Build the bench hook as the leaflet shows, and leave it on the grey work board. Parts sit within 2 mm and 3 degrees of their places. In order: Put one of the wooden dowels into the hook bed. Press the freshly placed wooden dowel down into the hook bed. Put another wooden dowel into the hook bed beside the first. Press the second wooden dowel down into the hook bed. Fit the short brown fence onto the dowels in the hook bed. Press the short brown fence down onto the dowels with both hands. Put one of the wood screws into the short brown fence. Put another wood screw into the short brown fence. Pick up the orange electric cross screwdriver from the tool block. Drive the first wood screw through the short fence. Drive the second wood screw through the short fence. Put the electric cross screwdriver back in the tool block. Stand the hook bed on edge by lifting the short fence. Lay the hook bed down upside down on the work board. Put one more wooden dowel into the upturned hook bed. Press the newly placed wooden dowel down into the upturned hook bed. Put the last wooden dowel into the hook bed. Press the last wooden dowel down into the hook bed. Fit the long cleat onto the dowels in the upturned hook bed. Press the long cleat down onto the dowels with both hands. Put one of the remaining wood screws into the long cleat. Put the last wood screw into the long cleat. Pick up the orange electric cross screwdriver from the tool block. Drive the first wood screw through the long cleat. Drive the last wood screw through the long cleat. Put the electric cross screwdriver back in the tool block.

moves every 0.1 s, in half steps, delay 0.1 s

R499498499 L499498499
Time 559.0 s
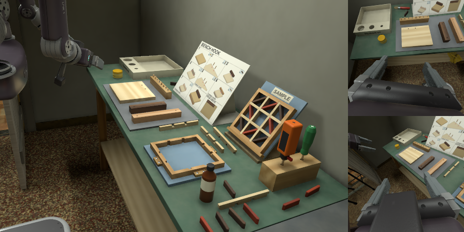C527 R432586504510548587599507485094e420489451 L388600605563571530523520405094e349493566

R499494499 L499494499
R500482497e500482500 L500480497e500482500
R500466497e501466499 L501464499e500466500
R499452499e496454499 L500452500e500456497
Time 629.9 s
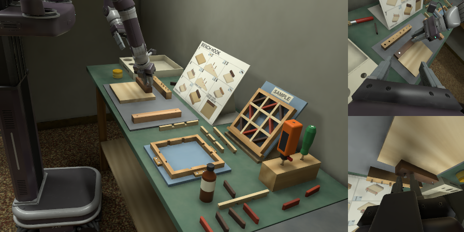C527 R477645614518587546407500537023e441530575 L448612653549573452449479416075e413500676

R498488499500500500540 L494532513485474513500
R498474499500500500522 L494534513484472514500
R497456496 L494532513484474514500
R497444496 L492530512487476513500
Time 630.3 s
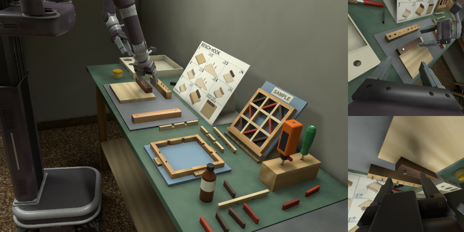C527 R477641615518587545407500537075e441528575 L447620656551572453470463412075e414508681

R496448498 L494522508491480509500
R498460499 L496514504495486506500
R498478499
R499492497
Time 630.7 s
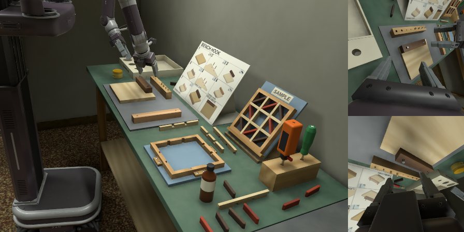C527 R478631615518587545407500537075e440518575 L446624658553572455485456412075e414514684

L499498497500500500500
hold
L498498499
hold
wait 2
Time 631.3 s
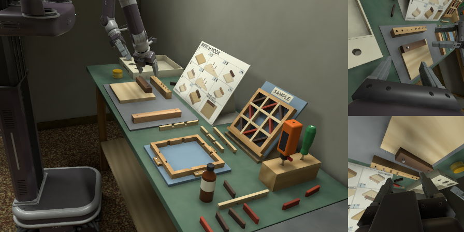C527 R478631614517587545407499537075e440517575 L447624659553572455485455412075e414514684

hold
B500498501
B501492503
B503483505
B505474508
B506465511
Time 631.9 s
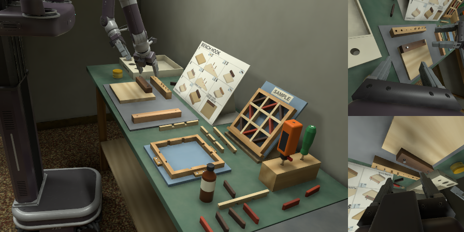C527 R478631613517587545407500536075e442517572 L447625657553572455485455412075e415514681

B507457514
B509451516
B510446517
B511441519
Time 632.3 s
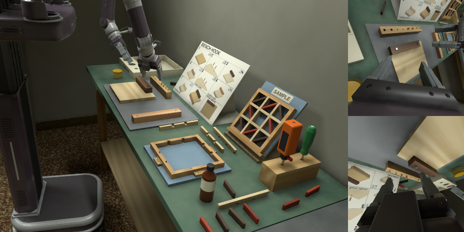C527 R484631599515587546405499532075e449517558 L451624642555572457489455411075e417514665

B511437521
B512435521
B512434521
B512434521
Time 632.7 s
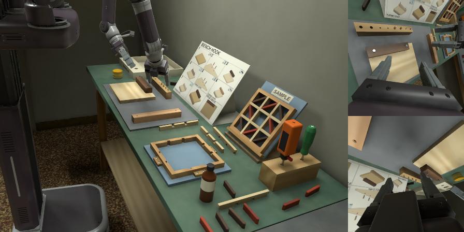C527 R493631581512587547403499526075e461517537 L457624621557572461495455411075e423514643

B512435521
B511438520
B510441519
B510446518
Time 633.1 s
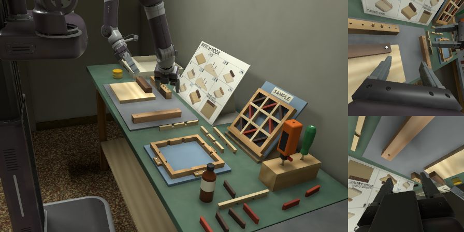C527 R504631562509587548402499520075e474517517 L466624600560572465500456410075e429514620

B509452516
B507460513
B506467510
B504475508
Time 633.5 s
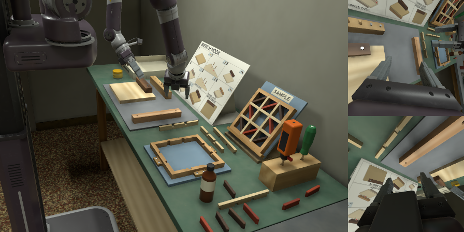C527 R513631548507587548401499515075e485517502 L473624584561572468505456410075e435514602

B502484505
B501493502
hold
hold
